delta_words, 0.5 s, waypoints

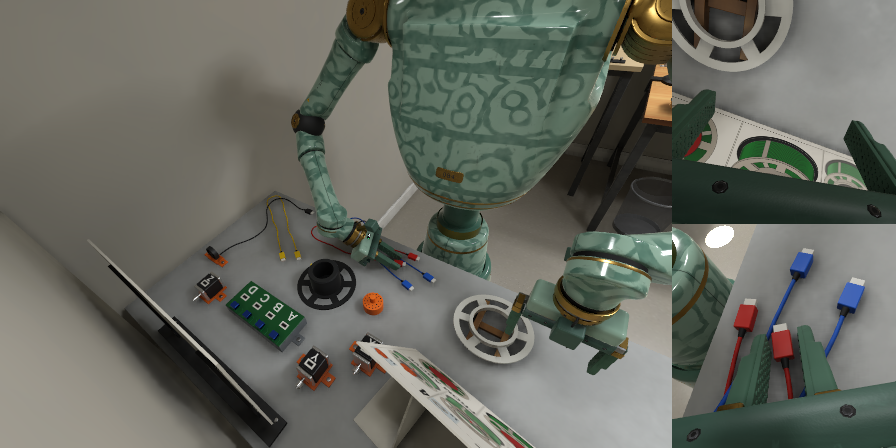R 74 679 553, 75 62 -22, -28 0 -96, 24. L 284 547 241, 0 100 0, 80 0 -60, 110. Base. Camera 697, -9 68 72, 99 13 0

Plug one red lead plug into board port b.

R down 1 tipaway 0 close 24 L right 0 B500500500
